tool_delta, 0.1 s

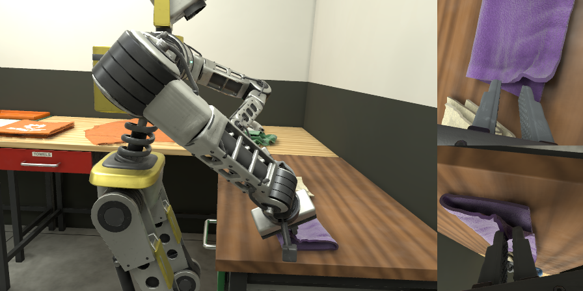R 165 336 689, 30 67 68, -90 43 -3, 8. L 167 346 940, 59 77 -23, -80 60 -3, 22. Base. Camera 1184, 1 22 97, 100 -5 0

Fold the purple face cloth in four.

R503495481498503501516 L487498481500500500506 B500500500
